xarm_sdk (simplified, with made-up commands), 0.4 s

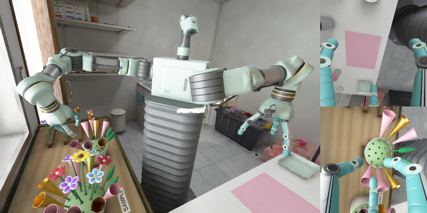R 438 -362 227, -47 -7 -88, -45 88 17, 47, tips 0 -31 147, 27 16 147, -27 15 147. L 254 401 325, 0 0 -100, 0 -100 0, 142, tips 0 82 147, 71 -41 147, -71 -41 147. Base. Camera 837 201 591, -87 -33 -36, -38 92 8
right.set_servo_cartesian([438.3, -362.1, 227.2, 169.0, -26.6, -148.0])
right.set_gripper_position(278)
right.move_thumb(0.0, -31.3, 146.7)
right.move_index(27.0, 15.7, 146.9)
right.move_middle(-27.2, 15.4, 146.8)
left.set_servo_cartesian([254.2, 400.8, 325.0, 179.9, 0.1, 0.0])
left.set_gripper_position(850)
left.move_thumb(0.0, 82.0, 146.6)
left.move_index(71.1, -41.0, 146.5)
left.move_middle(-71.1, -41.0, 146.5)
base.move(0.0, 0.0, 0.0)

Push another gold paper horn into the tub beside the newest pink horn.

right.set_servo_cartesian([347.5, -433.5, 226.8, 171.8, -17.5, -142.1])
right.set_gripper_position(281)
right.move_thumb(0.0, -31.3, 147.0)
right.move_index(27.3, 16.0, 146.8)
right.move_middle(-27.5, 15.4, 146.7)
left.set_servo_cartesian([253.9, 399.7, 325.5, 180.0, 0.1, 0.0])
